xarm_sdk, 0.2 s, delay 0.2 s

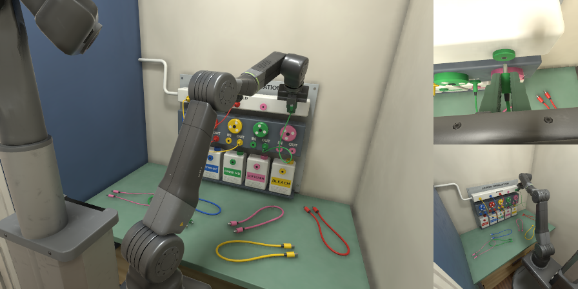R 717 -257 461, 62 -1 -78, -1 -100 0, 11. Base. Camera -345 -300 663, 89 31 -35, 34 -94 4
arm.set_servo_cartesian([716.8, -257.4, 460.5, 179.9, -38.5, -0.5])
arm.set_gripper_position(88)
base.move(0.0, 0.0, 0.0)

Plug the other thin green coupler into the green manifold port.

arm.set_servo_cartesian([729.3, -257.5, 460.8, 179.8, -39.0, -0.4])
arm.set_gripper_position(3)
base.move(0.1, 0.0, 0.0)
